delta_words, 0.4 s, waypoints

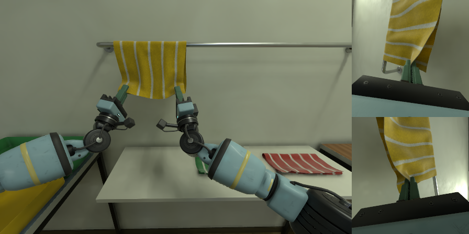R 7 99 508, -22 -63 75, 0 -76 -65, 2. L -187 94 511, 26 -62 74, 0 77 64, 2. Base. Head 0 22. Camera 414, 0 37 93, 100 0 0

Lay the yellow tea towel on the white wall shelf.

R up 63 near 146 tipnear 26 close 2 L left 1 up 61 near 144 tipnear 27 ccw 1 close 2 B500500500
